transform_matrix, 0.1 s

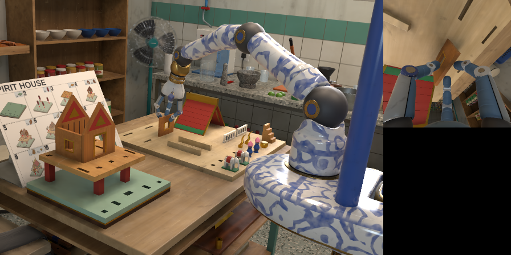R 705 -209 94, 25 -1 -97, 97 -1 25, 32, tips 0 -24 147, 20 12 147, -21 12 147. Base. Camera -197 1079 555, 49 -81 -30, -84 -54 8
matrix: 0.009 0.968 0.249 0.705 1.000 -0.007 -0.008 -0.209 -0.006 0.249 -0.968 0.094; gripper: 0.032; thumb: 0.000 -0.024 0.147; index: 0.020 0.012 0.147; middle: -0.021 0.012 0.147
base: 0.000 0.000 0.000

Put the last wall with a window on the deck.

matrix: 0.009 0.968 0.250 0.705 1.000 -0.007 -0.009 -0.209 -0.007 0.250 -0.968 0.081; thumb: 0.000 -0.025 0.147; index: 0.020 0.011 0.147; middle: -0.021 0.012 0.146
